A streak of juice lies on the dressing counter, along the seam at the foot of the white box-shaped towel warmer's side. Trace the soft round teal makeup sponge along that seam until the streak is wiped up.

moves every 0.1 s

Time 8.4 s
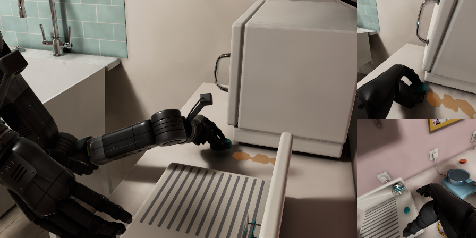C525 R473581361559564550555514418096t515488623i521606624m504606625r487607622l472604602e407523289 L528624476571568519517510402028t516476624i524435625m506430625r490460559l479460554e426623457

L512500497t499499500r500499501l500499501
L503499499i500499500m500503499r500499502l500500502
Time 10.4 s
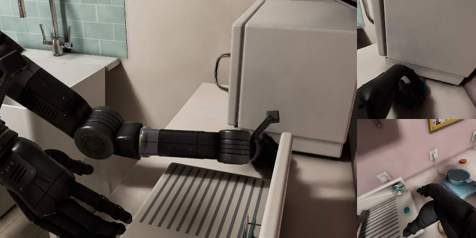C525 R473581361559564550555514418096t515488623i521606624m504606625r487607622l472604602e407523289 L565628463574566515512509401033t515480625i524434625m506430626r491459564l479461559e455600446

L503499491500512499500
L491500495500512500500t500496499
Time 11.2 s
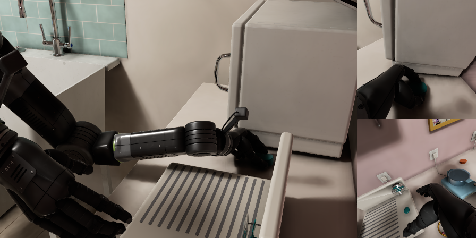C525 R472581361559564550555514418096t515488623i521606624m504606625r487607622l472604602e407523289 L551628464575566500492509401033t516480625i524434626m506430626r491459564l479461559e438617457

L467499512
L468499512500501501500
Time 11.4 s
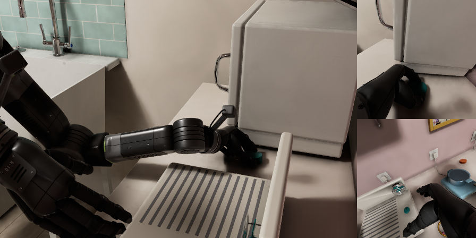C525 R472581361559564550555514418096t515488623i521606624m504606625r487607622l472604602e407523289 L544628467575567500491509401033t516480625i524434626m506430626r491459564l479461559e432620460

L468498512
L469495511
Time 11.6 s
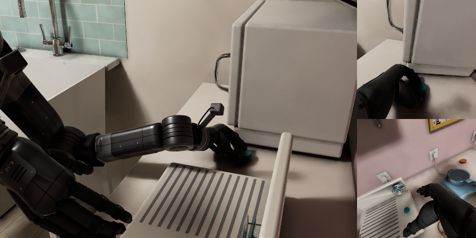C525 R472581361558564550555514418096t515488623i521606624m504606625r487607622l472604602e407523289 L538628469574567499490509401033t516480625i524434626m506430626r491459564l479461559e427623463

L470491510
L472486509
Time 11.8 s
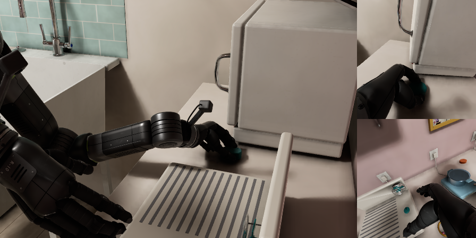C525 R473581361558564550555514418096t515488623i521606624m504606625r487607622l472604602e407523289 L532627471574567499490509401033t516480625i524434626m506430626r491459564l479461559e422624465

L475485508
L482489506
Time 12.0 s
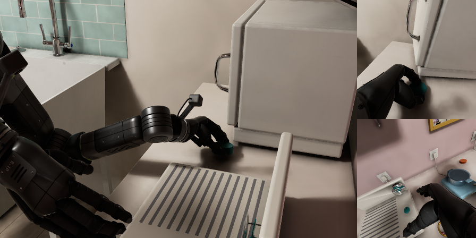C525 R472581361558564550555514418096t515488623i521606624m504606625r487607622l472604602e407523289 L527624473574567499490509401033t516480625i524434626m506430626r491459564l479461559e418626466

L491494503
hold
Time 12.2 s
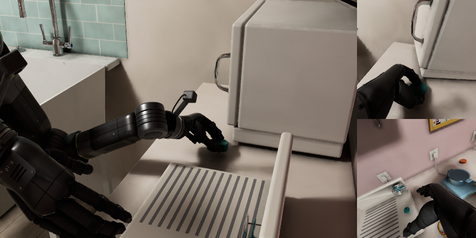C525 R472581361559564550555514418096t515488623i521606624m504606625r487607622l472604602e407523289 L525623474574567499490509401033t516480625i524434626m506430626r491459564l479461559e417626467

hold
hold
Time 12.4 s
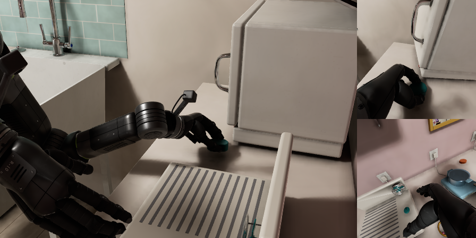C525 R472581361559564550555514418096t515488623i521606624m504606625r487607622l472604602e407523289 L525623474574567499490509401033t516480625i524434626m506430626r491459564l479461559e417626467

L489499502501499500500
L478499506
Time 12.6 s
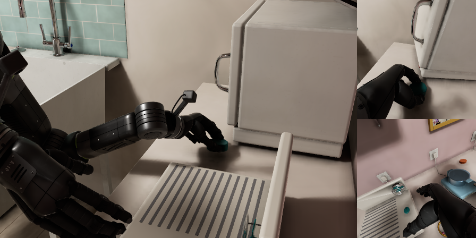C525 R473581361559564550555514418096t515488623i521606624m504606625r487607622l472604602e407523289 L524623474574567500491510401033t516480625i524434626m506430626r491459564l479461559e416626467

L468500509500498500500e475505509
L463500510500497500500e471505510
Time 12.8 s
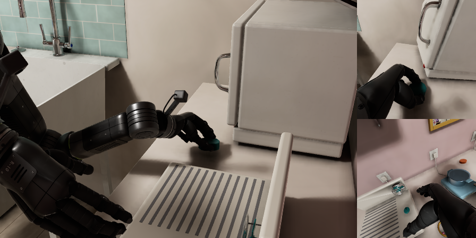C525 R473581361559564550555514418096t515488623i521606624m504606625r487607622l472604602e407523289 L518623476574567501492510401033t516480625i524434626m506430626r491459564l479461559e411627469

L465500509500497500500e471504508
L470502508500497500500e474504505
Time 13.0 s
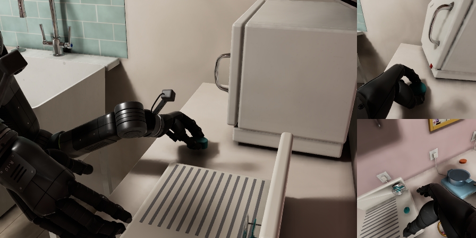C525 R472581361559564550555514418096t515488623i521606624m504606625r487607622l472604602e407523289 L510623478574567502494510401033t516480625i524434626m506430626r491459564l479461559e404628470

L478504505
L485507504
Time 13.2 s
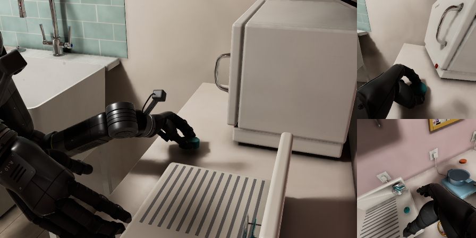C525 R472581361559564550555514418096t515488623i521606624m504606625r487607622l472604602e407523289 L505624479574567503496510401033t516480625i524434626m506430626r491459564l479461559e400629471

L490508502
L493509502
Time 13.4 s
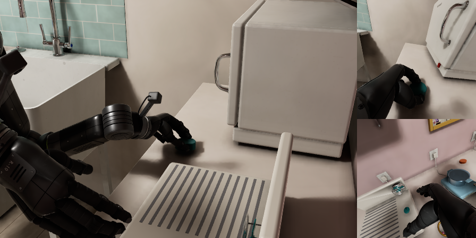C525 R472581361559564550555514418096t515488623i521606624m504606625r487607622l472604602e407523289 L503626480574567503496510401033t516480625i524434626m506430626r491459564l479461559e397629471

L496506501
L498503500
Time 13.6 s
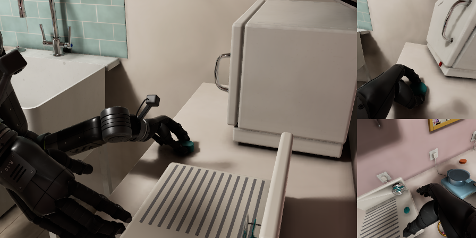C525 R472581361559564550555514418096t515488623i521606624m504606625r487607622l472604602e407523289 L502627480574567503496510401033t516480625i524434626m506430626r491459564l479461559e395629472

hold
hold
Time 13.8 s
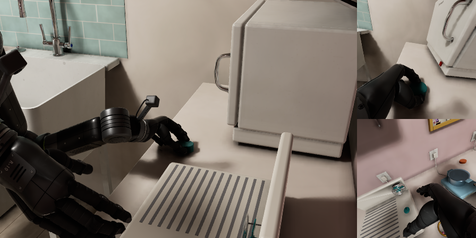C525 R472581361559564550555514418096t515488623i521606624m504606625r487607622l472604602e407523289 L502628480574567503496510401033t516480625i524434626m506430626r491459564l479461559e395629471

hold
hold
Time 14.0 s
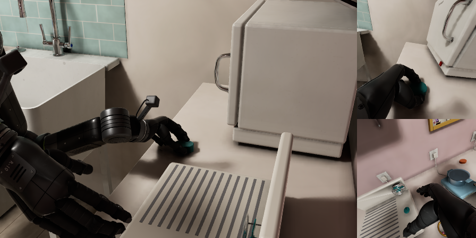C525 R472581361559564550555514418096t515488623i521606624m504606625r487607622l472604602e407523289 L502628480574567503496510401033t516480625i524434626m506430626r491459564l479461559e395629471

hold
L500499499
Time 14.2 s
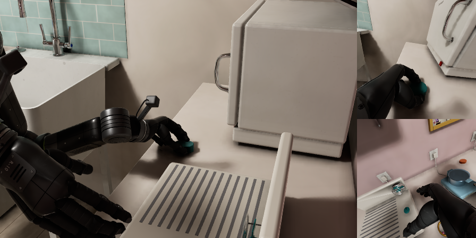C525 R472581361559564550555514418096t515488623i521606624m504606625r487607622l472604602e407523289 L502628480574567503496510401033t516480625i524434626m506430626r491459564l479461559e395629471

hold
hold
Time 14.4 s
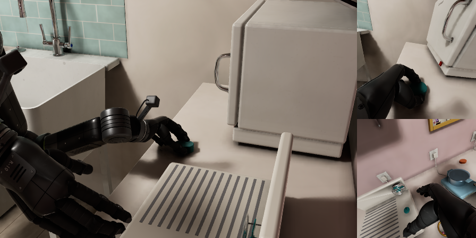C525 R472581361559564550555514418096t515488623i521606624m504606625r487607622l472604602e407523289 L502628480574567503496510401033t516480625i524434626m506430626r491459564l479461559e395629471

L499500499
L498499499t499504501i500492501m500496501r500500501
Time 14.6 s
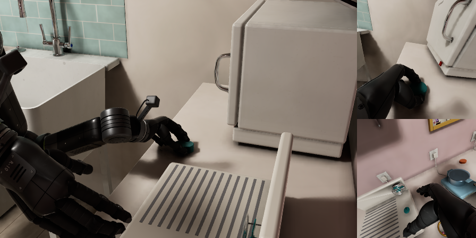C525 R472581361559564550555514418096t515488623i521606624m504606625r487607622l472604602e407523289 L502628480574567503496510401033t516480625i524434626m506430626r491459564l479461559e395629471

Lt499517501i500478502m500481501
L498497500t499524500i500469500m500473500l500500501
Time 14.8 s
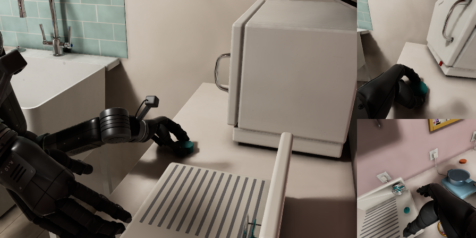C525 R472581361559564550555514418096t515488623i521606624m504606625r487607622l472604602e407523289 L502628480574567503496510401046t515485626i524425627m506423627r491459565l479461559e395629471

L497489500t500522498i500475498m500476498r500500501
L496478501t500512498m500487498
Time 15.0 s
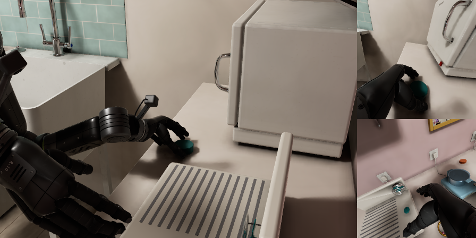C525 R472581361559564550555514418096t515488623i521606624m504606625r487607622l472604602e407523289 L501626480574567503495510401082t515502625i524405626m506404626r491459566l479461559e395629471

L495469501500500499500m500496499e509498505
L494466501500500498500t500501500i500499500e510497506
